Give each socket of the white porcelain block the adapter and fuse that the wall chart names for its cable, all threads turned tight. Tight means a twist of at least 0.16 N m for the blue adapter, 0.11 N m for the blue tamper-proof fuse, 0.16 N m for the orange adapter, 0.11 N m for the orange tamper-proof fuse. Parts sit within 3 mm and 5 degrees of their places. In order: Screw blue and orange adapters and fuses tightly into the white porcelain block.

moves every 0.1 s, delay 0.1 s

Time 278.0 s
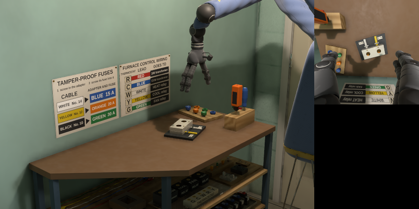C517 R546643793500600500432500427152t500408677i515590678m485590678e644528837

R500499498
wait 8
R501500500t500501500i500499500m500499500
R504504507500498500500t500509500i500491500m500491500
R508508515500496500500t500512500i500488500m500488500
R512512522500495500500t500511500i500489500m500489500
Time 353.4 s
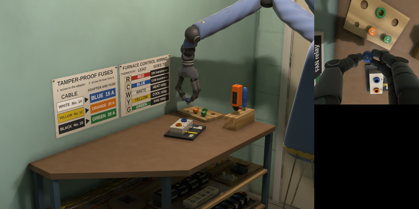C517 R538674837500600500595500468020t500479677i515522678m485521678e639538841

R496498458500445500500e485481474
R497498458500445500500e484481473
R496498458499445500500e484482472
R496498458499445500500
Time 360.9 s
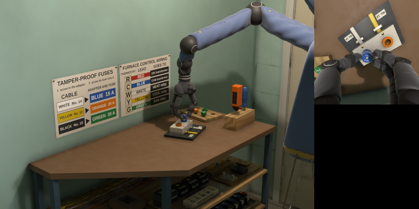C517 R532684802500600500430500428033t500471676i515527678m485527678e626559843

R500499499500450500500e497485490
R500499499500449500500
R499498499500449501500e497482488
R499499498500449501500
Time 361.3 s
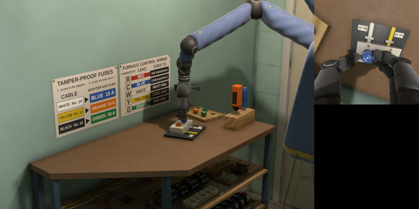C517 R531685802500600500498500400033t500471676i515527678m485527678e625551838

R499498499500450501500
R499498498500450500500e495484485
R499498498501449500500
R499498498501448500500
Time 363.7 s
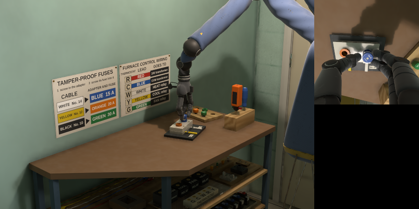C517 R531684801500600500543500590026t500475676i515523678m485524678e620530817

R500499498500504500500t500504501
R500500498500507500500t500504500
R500500499500513500500t500502499i500495499m500495499
R499499499500523500500t500508496i500490497m500489496
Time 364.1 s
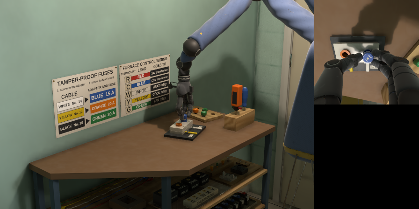C517 R531685800500600500551500586023t500478677i515523678m485524679e621531819

R499499499500532500500t500514494i500485495m500484495
R499499499500542500500t500516494i500485495e501517516
R499499499500549500500t500516494m500485495
R499499499500552500500
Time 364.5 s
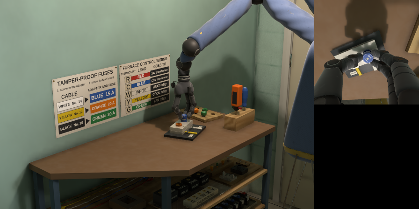C517 R531685801500600500587500549019t500479676i515521678m485522678e622537825

R499499499500553500500e501522518
R499499499500553500500
R500499499501553500500
R500499499500552500500e500522515
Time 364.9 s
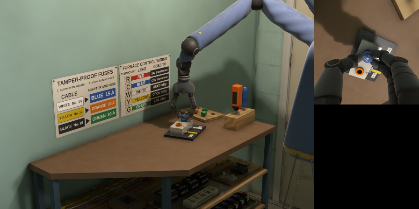C517 R531685802500600500593500464019t500479676i515521678m485521678e624546833

R500499499500551500500
R500499498500550500500
R500499498500550500500e500521512
R500499498500550500500
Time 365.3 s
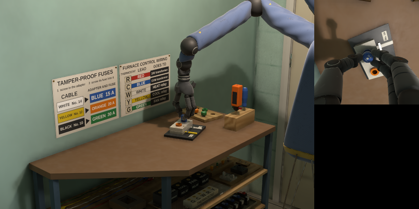C517 R531685802500600500543500410019t500479676i515521678m485521678e625554839

R500499498500551500500
R500499498500550500500e500521510
R500499498500550500500
R500499498500551500500e500518508
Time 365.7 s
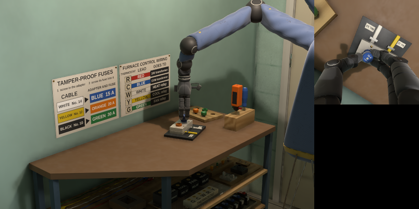C517 R532685802500600500479500402019t500479676i515521678m485521678e626562844

R500499498500550500500
R500499497500551500500
R500499497500551500500e499519506
R500499497500550500500
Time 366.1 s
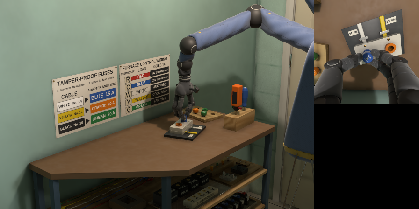C517 R532685802500600500418500443019t500479676i515520678m485521678e626569847

R500499497500550500500e500515505
R500499497500549500500
R499499497500546500500e499512503
R499498498500538500500e499496498
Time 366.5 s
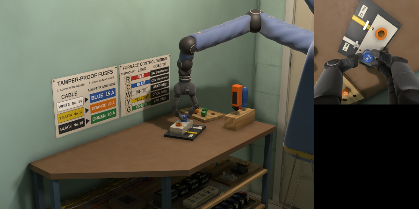C517 R532685801500600500402500520019t500479676i515520678m485521678e626574849

R500498498500527500500e499484494
R500498498500514500500
hold
hold
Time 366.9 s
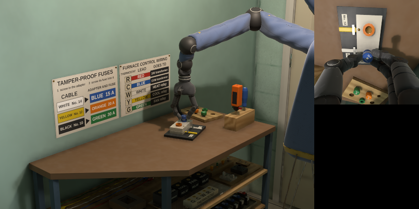C517 R532685801500600500410500544019t500479676i515520678m485521678e626570848

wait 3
R499498498
hold
hold
R500499499
hold
hold
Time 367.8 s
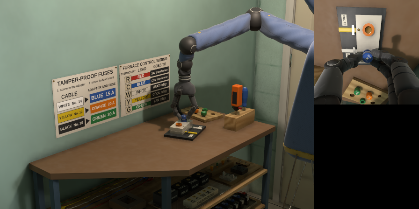C517 R532685801500600500410500544019t500479676i515520678m485521678e626570848

hold
R500498498t500513495i500490497m500490497e499497498
R500498498501498500500t500504498i500497499m500497499e499491496
R499498498501496500500t500499500i500501500m500501500e498488494
R499498498500494500500t500498500i500502500m500502500e499489495
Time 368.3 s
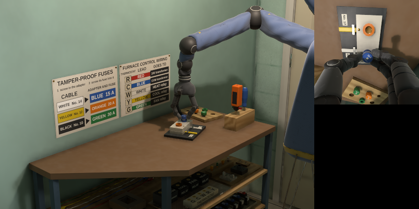C517 R532685801500600500409500540022t500477676i515521678m485522678e626566846

R500498499500483500500t500497500i500503500m500503500
R500498499500471500500t500496500i500504500m500504500e499490495
R500498499500461500500t500495500i500505500m500505500
R500498499500454500500m500503500e499486493
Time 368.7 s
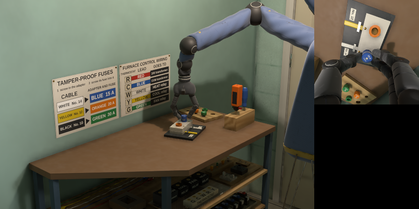C517 R532685801500600500400500495031t500472677i515526678m485526678e625561844

R500499500500453500500t500498500e500491496
R500498500500455500500
R500500500500456500500
R500499499500454500500
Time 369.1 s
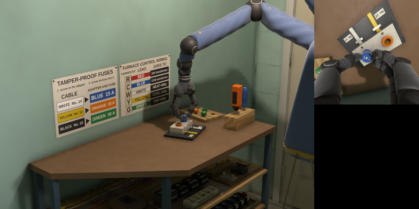C517 R532685802500600500425500433034t500471677i515527678m485527678e625556841

R499498499500451500500e498485490
R499498499500450500500
R499498499500451500500e496484487
R499499499500450500500
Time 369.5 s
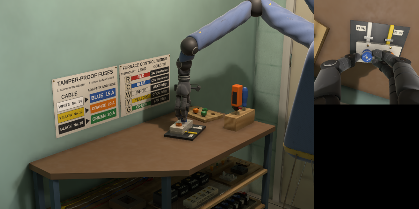C517 R531685802500600500481500402034t500471677i515527678m485527678e624549836

R499499499500448501500e496483485
R499499498500448501500
R499498498500448500500
R499498498500447500500e493483481
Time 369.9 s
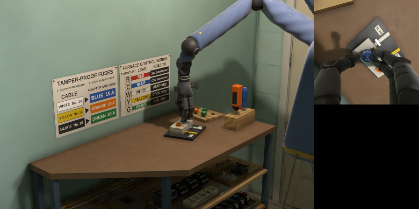C517 R531685801500600500555500417034t500471677i515527678m485527678e623541829

R498498499500448500500
R499498498500448500500
R500499497500448501500e495485479
R501499497500448501500
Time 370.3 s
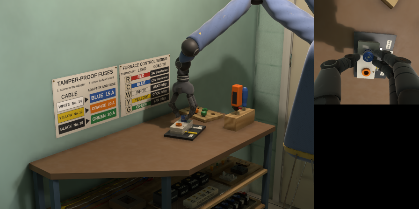C517 R530685801500600500599500489034t500471677i515527678m485527678e621533820

R501498497500447500500
R500498498500446500500e492486476
R500499497500445500500
R501498497500445501500
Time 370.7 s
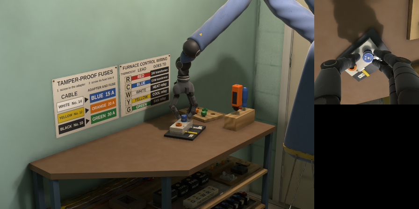C517 R531685801500600500582499557034t500471677i515527678m485527678e618525809

R501498498500451500500
R501498499500462500500e498501499
R501499498500475500500e501508512
R501500499499489500500
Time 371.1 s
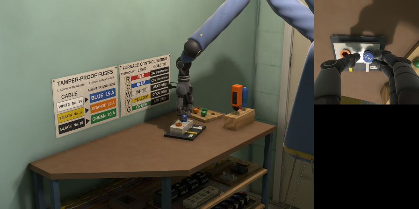C517 R531685800500600500538500593034t500471677i515527678m485527678e618523806

R500500499500497500500
hold
R500498498
R500498499500501500500t500505500i500494500m500494500
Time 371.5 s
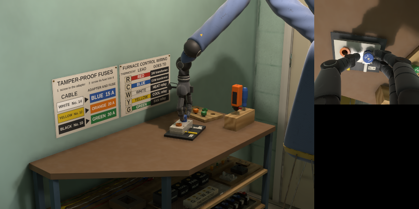C517 R531685800500600500535500594033t500471677i515527678m485527678e618524807

R500499499e500507508
Rt500505500e500509512
R500499498500501500500t500505500i500498500m500500499e500509512
R500499498500502500500t500505500i500500499e500509511
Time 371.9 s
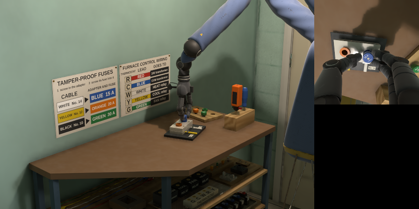C517 R531685800500600500537500593023t500477677i515523679m485524679e619526810

R500499498500503500500t500505500e500511512
R500499498500505500500t500501499i500497499m500497499e500510511
R500499499500509500500t500507497i500491498m500491498e500509509
R500499499500517500500t500513494i500486496m500486496
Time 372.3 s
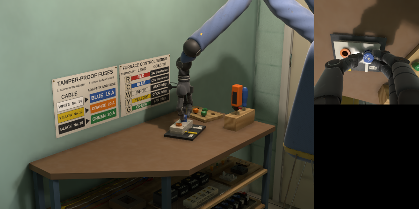C517 R531685800500600500544500590022t500479676i515523678m485524678e620528815

R500499499500527500500t500516493i500485495m500485495
R499499499500537500500
R499499499501546500500m500487496
R500499499501551500500e501519519
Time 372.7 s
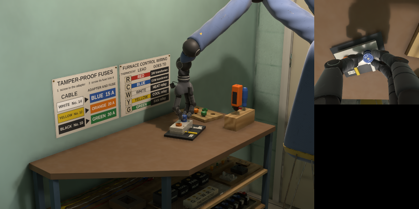C517 R531685801500600500582500557019t500480676i515521678m485522678e621534822

R500499499500553500500
R500499499500552500500
R501499499500553500500e502522519
R501499498500553500500
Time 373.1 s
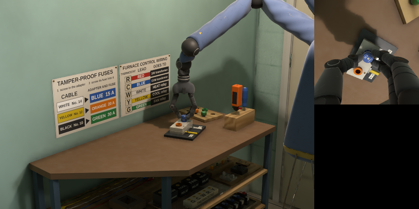C517 R531685802500600500596500472019t500480676i515521678m485522678e623542830

R501499498500553500500e501522516
R501499498500552500500
R501499497500551500500
R501499497500551500500e501521513
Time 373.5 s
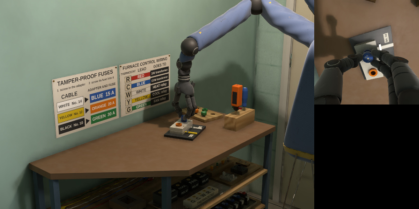C517 R531685802500600500550500414019t500479676i515520677m485522678e625551837

R501499497500550500500
R501499497500551500500e501520511
R501499497500551500500
R500499496500551500500e499520509
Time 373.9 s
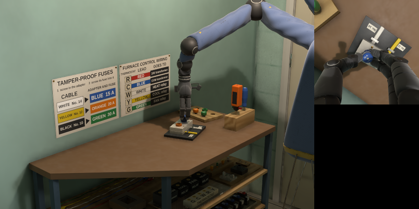C517 R532685802500600501486500401019t500479676i515520677m485521678e626558842

R500499496499550500500e499519508
R500499496499550500500e500519508
R500499496500551500500e499520507
R500499496500551500500e498520506
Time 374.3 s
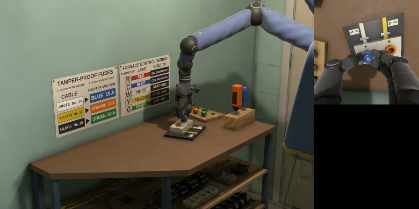C517 R532685802500600500422500437019t500479676i515520677m485521678e626565846

R500499496500550500500e498520506
R499499496500549500500e498518505
R499499496500549500500e498516504
R499498496500543500500i500489496m500489496e499506501
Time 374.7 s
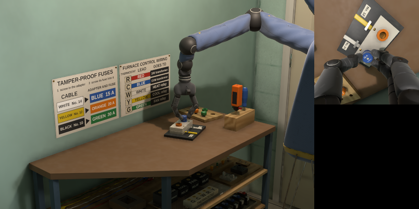C517 R532685801500600500400500505019t500479676i515520677m485521678e626572848

R499498497500534500500e498490495
R499498497500522500500e498486494
R499498497500510500500
hold
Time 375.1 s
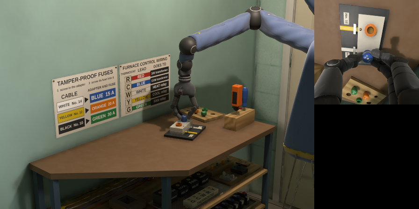C517 R532685801500600500408500539019t500479676i515520677m485522678e625568846

hold
R500499499500500500500
hold
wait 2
R500498498500499500500t500514495i500491497m500491497e499497498
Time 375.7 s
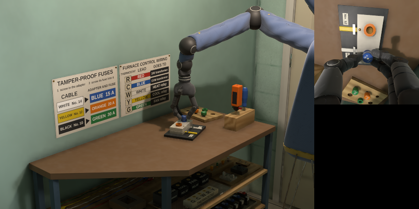C517 R532685801501600500408500540019t500479676i515520677m485521678e626568847

R499498498500498501500t500505498i500496499m500496499e499492496
R499498498500496501500t500499500i500501500m500501500e499490495
R500498498500493500500t500498500i500502500m500502500e499490495
R500498498500483500500t500497500i500503500m500504500
